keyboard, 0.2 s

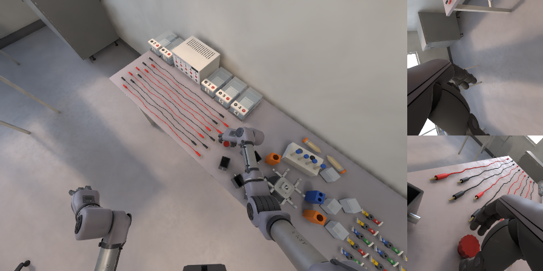R 135 881 294, 0 100 -1, -88 1 47, 49, tips 15 14 124, 23 79 125, 5 79 125, -11 40 66, -27 38 59. L -449 655 -41, -68 63 -36, 24 -27 -93, 96, tips 15 12 123, 26 -105 124, 5 -106 125, -16 -106 122, -40 -102 103. Base. Camera 916, 0 93 36, 100 0 0

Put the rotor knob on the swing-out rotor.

R> f8 x5 thumb 0 4 0 index 0 -4 0 middle 0 -3 0
